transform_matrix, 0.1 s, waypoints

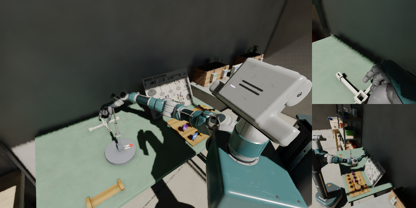R 728 -371 40, 13 57 -81, 97 -24 -1, 31, tips 15 15 124, 15 78 125, 6 43 74, -10 40 66, -21 39 59. Base. Camera 223 295 683, 18 -81 -56, -97 -23 2
matrix: 0.196 0.971 0.134 0.728 0.786 -0.237 0.571 -0.371 0.586 -0.006 -0.810 0.040; gripper: 0.031; thumb: 0.015 0.015 0.124; index: 0.015 0.078 0.125; middle: 0.006 0.043 0.074; ring: -0.010 0.040 0.066; little: -0.021 0.039 0.059
base: 0.000 0.000 0.000

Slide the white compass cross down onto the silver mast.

matrix: 0.148 0.984 0.104 0.728 0.794 -0.181 0.581 -0.370 0.590 -0.003 -0.807 0.025; gripper: 0.030; middle: 0.007 0.043 0.074; little: -0.021 0.039 0.060
